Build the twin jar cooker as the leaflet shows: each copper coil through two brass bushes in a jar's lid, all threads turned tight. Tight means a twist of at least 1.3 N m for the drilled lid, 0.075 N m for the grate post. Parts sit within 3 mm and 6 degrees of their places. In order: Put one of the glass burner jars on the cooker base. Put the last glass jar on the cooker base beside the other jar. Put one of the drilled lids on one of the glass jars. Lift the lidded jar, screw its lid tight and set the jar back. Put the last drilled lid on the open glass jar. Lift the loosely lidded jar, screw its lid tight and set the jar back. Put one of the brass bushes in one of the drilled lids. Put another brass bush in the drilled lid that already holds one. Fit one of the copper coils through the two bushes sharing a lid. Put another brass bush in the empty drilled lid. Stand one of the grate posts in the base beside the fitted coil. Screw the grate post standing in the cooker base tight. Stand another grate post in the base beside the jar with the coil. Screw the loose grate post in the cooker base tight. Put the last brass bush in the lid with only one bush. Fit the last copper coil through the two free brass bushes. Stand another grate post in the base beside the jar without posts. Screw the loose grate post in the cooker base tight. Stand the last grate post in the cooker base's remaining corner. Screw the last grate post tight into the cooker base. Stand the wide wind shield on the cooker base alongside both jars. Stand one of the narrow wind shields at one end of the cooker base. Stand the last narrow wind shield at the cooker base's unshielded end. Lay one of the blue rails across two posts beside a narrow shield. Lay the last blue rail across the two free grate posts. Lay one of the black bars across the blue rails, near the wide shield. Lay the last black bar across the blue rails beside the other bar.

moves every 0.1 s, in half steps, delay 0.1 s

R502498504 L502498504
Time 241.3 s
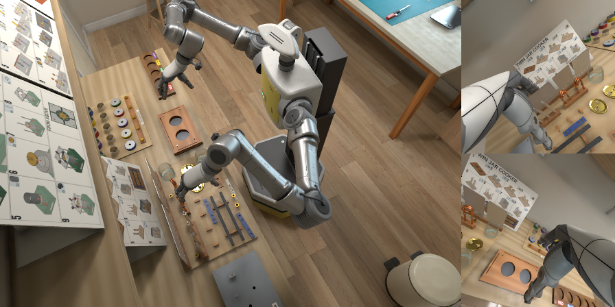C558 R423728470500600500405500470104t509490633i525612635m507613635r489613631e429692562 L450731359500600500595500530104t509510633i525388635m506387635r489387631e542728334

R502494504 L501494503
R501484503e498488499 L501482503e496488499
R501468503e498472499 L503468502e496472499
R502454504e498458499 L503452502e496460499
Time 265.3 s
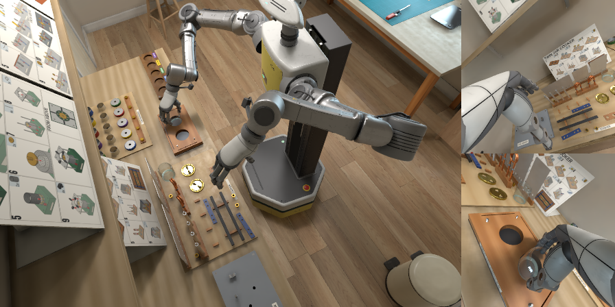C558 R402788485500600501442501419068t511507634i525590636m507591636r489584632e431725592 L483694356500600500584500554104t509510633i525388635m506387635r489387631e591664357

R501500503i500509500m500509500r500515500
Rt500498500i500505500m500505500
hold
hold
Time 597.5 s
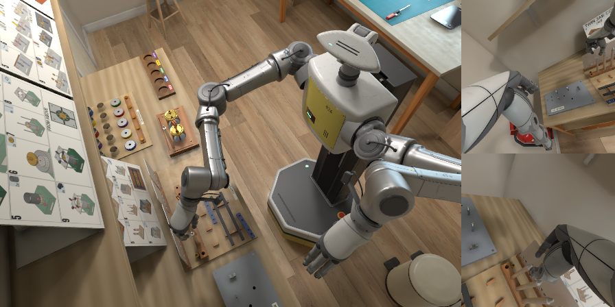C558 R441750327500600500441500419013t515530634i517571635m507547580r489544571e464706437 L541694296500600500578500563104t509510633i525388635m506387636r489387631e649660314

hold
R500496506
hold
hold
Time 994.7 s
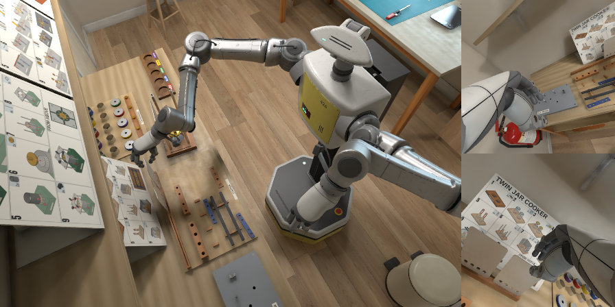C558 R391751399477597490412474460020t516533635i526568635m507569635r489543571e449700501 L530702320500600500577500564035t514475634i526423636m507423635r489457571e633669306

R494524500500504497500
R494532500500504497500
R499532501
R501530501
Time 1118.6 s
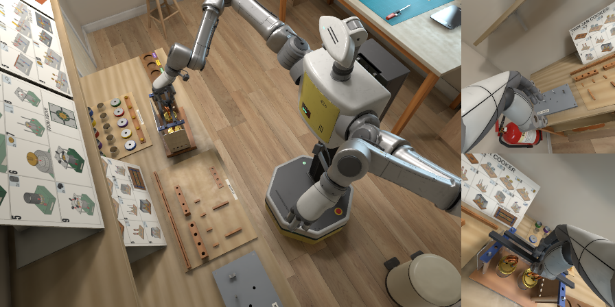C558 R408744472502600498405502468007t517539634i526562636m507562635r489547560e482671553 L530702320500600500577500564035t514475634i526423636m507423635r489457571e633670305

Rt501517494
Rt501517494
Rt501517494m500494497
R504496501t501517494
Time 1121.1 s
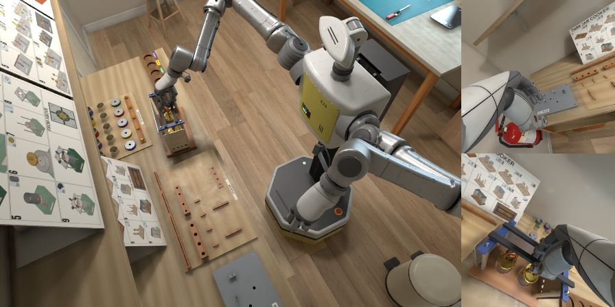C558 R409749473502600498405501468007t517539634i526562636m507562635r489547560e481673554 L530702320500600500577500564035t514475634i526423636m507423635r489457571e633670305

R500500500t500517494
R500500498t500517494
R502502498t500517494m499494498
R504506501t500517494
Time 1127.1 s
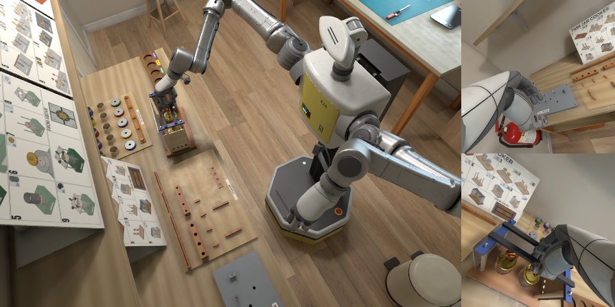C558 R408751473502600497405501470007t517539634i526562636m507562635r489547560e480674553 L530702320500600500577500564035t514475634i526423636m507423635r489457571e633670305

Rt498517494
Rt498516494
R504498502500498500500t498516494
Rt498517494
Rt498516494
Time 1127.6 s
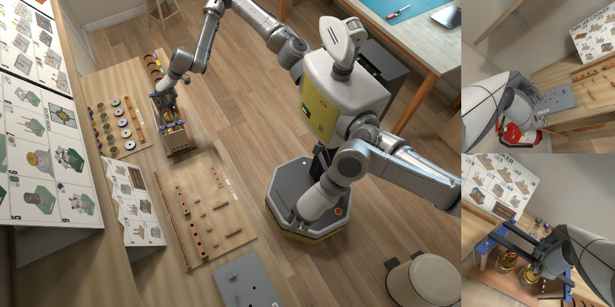C558 R408751473502600498405501469007t517539634i526562636m507562635r489547560e480674553 L530702320500600500577500564035t514475634i526423636m507423635r489457571e633670305

R502498500t498516494
Rt498516494
Rt498516494
Rt498516495
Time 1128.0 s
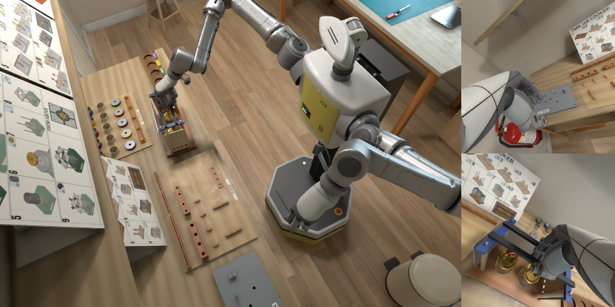C558 R408751473502600498405501469007t517539634i526562636m507562635r489547560e480674553 L530702320500600500577500564035t514475634i526423636m507423635r489457571e633670305

R504498501t499508497i499495498m500496498
Rt500500499i500499500m500499500
Rt500499500i500501500m500501500
hold
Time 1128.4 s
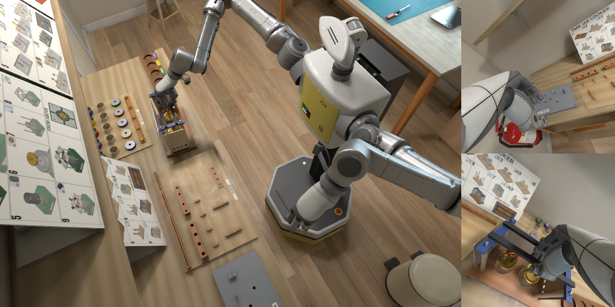C558 R408751473502600498405501469011t516537634i526563636m507564636r489547560e480674553 L530702320500600500577500564035t514475634i526423636m507423635r489457571e633670305

Ri500501500m500501500
Rt500499500i500501500m500501500
Rt499496500i500505500m500505500r500500501
Rt499493500i499508499m500507499r500498505
Rt499495500i499506499r500499505
Rm500502500r500499506
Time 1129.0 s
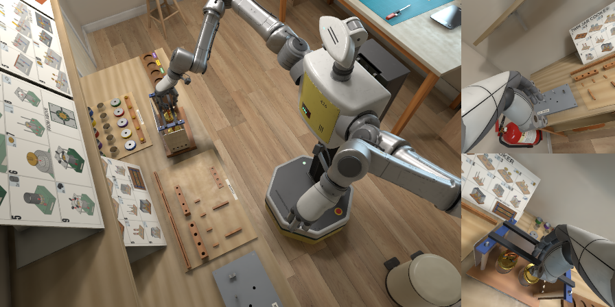C558 R408751473502600498405501469023t515531634i525571635m507570635r489545564e480674553 L530702320500600500577500564035t514475634i526423636m507423635r489457571e633670305

Rr500499505
Rm500501501r500498505
Ri500499500
hold
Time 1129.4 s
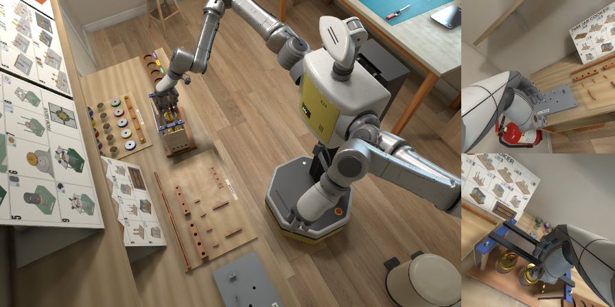C558 R408751473502600498405501469024t515530634i525571635m507570635r489544570e480674553 L530702320500600500577500564035t514475634i526423636m507423635r489457571e633670305

R502492502r500500501
R502482502
R502468500
R502460500
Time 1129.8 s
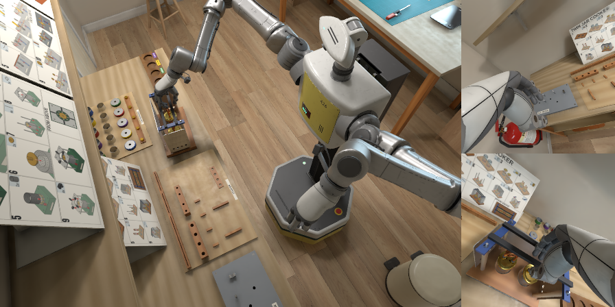C558 R408749473502600498405501469024t515530634i525570635m507571636r489544571e481673553 L530702320500600500577500564035t514475634i526423636m507423635r489457571e633670305

R502464500
hold
hold
hold
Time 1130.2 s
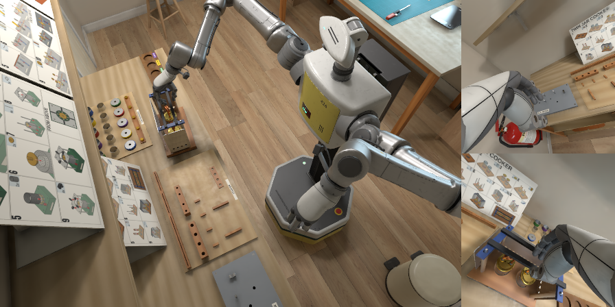C558 R408744473502600498405501469024t515530634i525570635m507571636r489544571e482672554 L530702320500600500577500564035t514475634i526423636m507423635r489457571e633670305

hold
hold
R512484518t499497500i500504500m500503500
R524470535t499493500i500507500m500507500
R537452555t498491500i500510500m500509500
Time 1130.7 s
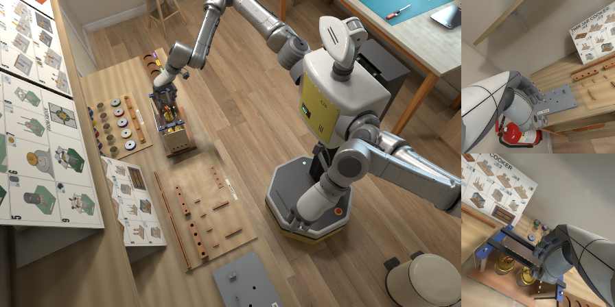C558 R409743474502600498405501469026t515530634i525571635m507572636r489544571e483672555 L529702320500600500577500564035t514475634i526423636m507423635r489457571e633670305

R546442568t498490500i500511500m500510500
R551434577t498489500i500511500m500511500
R552434579
R551436577
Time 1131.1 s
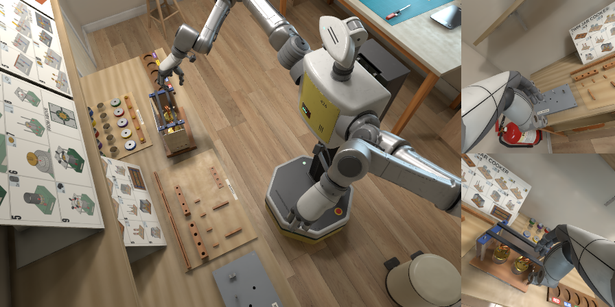C558 R418730489501600497405500469055t513516634i525586635m507586636r489544571e501677570 L530702320500600500577500564035t514475634i526423636m507423635r489457571e633670305

R545442570
R535452555
R525466538
R514482518
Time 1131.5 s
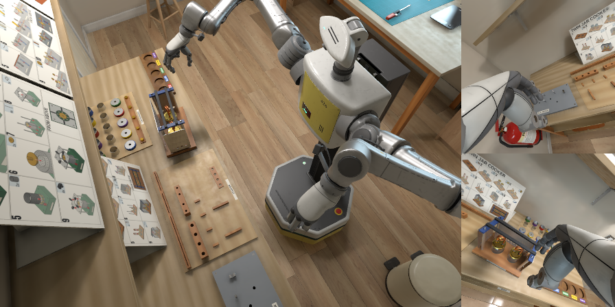C558 R427720502501600497405500469059t512513634i525588635m507589636r489544571e512682576 L530702320500600500577500564035t514475634i526423636m507423635r489457571e632670305

R505492507
hold
hold
hold
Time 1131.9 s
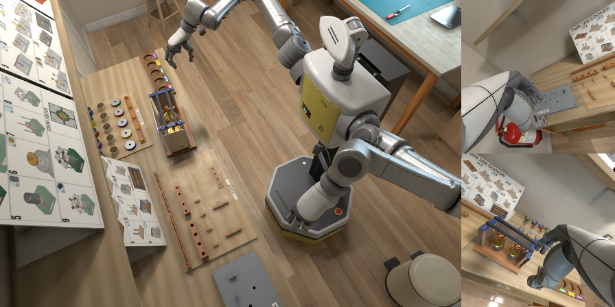C558 R427719504502600497405501469059t512513634i525588635m507589636r489544571e512682576 L530702320500600500577500564035t514475634i526423636m507423635r489457571e632670305

hold
hold
hold
hold
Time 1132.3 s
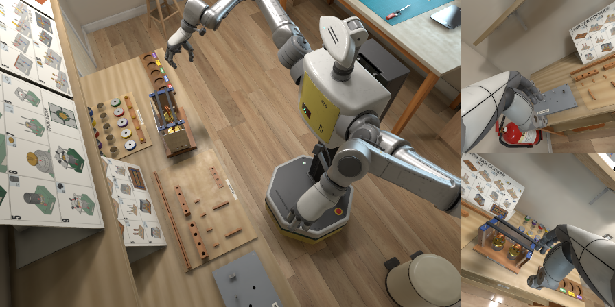C558 R427719504502600498405501469059t512513634i525588635m507589636r489544571e512682576 L530702320500600500577500564035t514475634i526423636m507423635r489457571e632670305

hold
hold
hold
hold
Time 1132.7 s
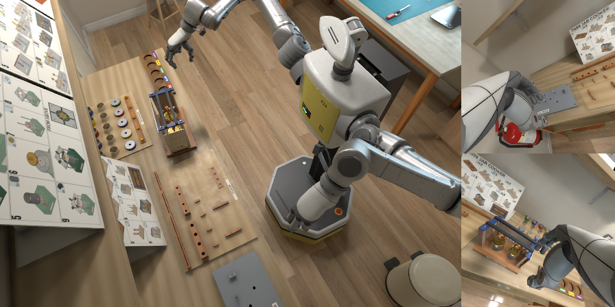C558 R427719504502600498405501469059t512513634i525588635m507589636r489544571e512682576 L530702320500600500577500564035t514475634i526423636m507423635r489457571e632670305

done
